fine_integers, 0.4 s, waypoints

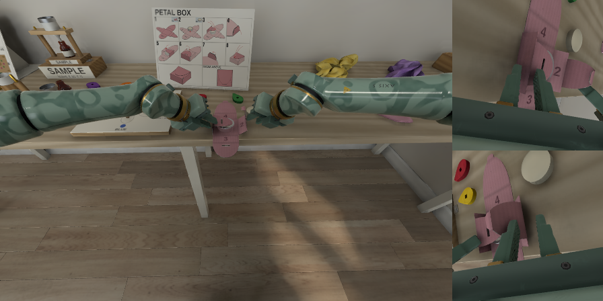R 666 -102 49, 59 35 -73, -1 -90 -44, 24. L 665 41 36, 45 -55 -70, -1 -79 61, 19. Base. Head -1 48. Camera 236 -1 378, 67 -1 -75, -2 -100 0
66588,-10192,4931,-25734,2005,-8327,2406,66546,4147,3571,24229,1869,5784,1860,0,0,0,-188,8424

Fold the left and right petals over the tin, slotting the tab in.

66647,-7595,4366,-23928,2686,-7740,2410,66585,4162,3418,24270,1875,5777,1817,-7,-8,1,-167,8406
